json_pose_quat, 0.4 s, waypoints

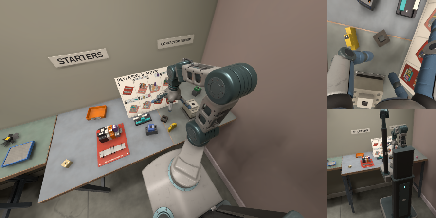R 431 -107 134, 2 4 -100, 84 -55 0, 56, tips 0 -37 157, 123 0 138, 0 37 157, -124 0 138. Base. Camera 9 132 696, 58 -25 -78, -40 -92 0
{"arm": {"position": [0.431, -0.107, 0.134], "rotation": [0.012, -0.880, -0.475, -0.019], "gripper": 0.056, "thumb": [0.000, -0.037, 0.157], "index": [0.123, 0.000, 0.138], "middle": [0.000, 0.037, 0.157], "ring": [-0.124, 0.000, 0.138]}, "base": [0.000, 0.000, 0.000]}

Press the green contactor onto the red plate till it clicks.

{"arm": {"position": [0.481, -0.226, 0.134], "rotation": [0.007, -0.757, -0.654, -0.013], "index": [0.123, 0.000, 0.139]}}
